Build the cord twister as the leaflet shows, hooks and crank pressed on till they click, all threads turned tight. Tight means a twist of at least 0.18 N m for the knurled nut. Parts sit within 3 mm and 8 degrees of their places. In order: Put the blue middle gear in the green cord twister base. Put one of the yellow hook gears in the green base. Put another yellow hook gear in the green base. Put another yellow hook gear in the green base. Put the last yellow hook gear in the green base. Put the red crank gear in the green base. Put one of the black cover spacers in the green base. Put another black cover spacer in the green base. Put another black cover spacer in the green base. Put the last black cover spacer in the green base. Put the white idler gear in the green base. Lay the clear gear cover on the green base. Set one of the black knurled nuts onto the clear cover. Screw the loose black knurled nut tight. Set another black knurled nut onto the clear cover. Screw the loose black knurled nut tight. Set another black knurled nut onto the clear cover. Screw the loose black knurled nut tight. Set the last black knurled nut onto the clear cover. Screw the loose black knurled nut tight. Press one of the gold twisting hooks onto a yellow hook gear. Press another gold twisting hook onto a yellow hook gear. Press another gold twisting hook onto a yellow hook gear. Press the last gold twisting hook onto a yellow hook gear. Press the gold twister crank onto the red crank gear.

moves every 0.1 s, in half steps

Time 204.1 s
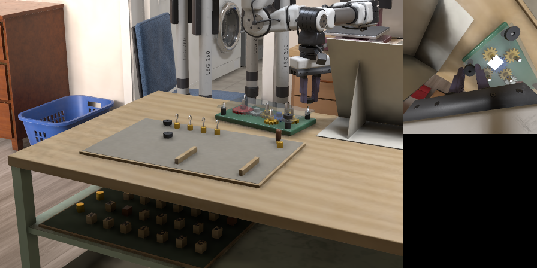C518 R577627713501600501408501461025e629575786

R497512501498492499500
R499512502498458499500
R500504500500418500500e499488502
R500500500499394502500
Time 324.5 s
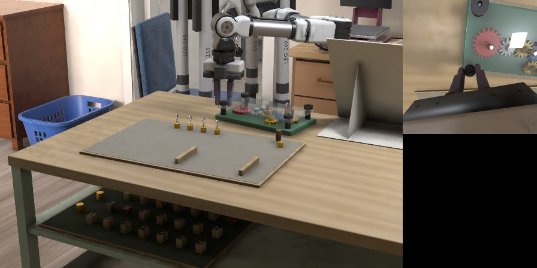C518 R517633725501600500595499469025e601585754

R500500500500574500500
R500500500500534500500
hold
hold
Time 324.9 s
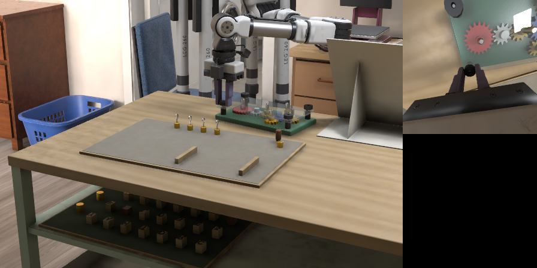C518 R517633725500600500580500440024e601585754

R500500500500500500510
R500500500500500500507
hold
hold
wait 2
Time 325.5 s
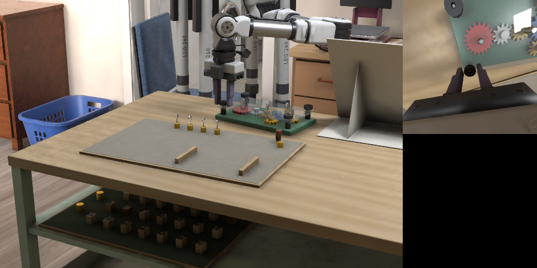C518 R517633725500600500580500440031e601585754

R500500500500496500500
R500500500500472500500e501494498
R500500500500448500500
R501500498500434500500
